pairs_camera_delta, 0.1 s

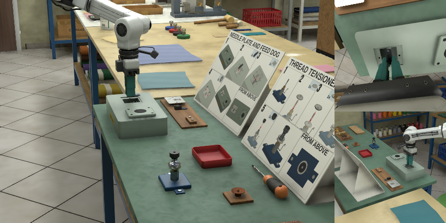R -129 -69 1946, 1 95 32, 28 31 -91, 13. Camera 638, -1 -95 -32

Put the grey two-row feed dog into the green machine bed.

position x=-4 y=+9 z=+4 rotation rx=-0.3 ry=+2.6 rz=+1.3 grip=-13
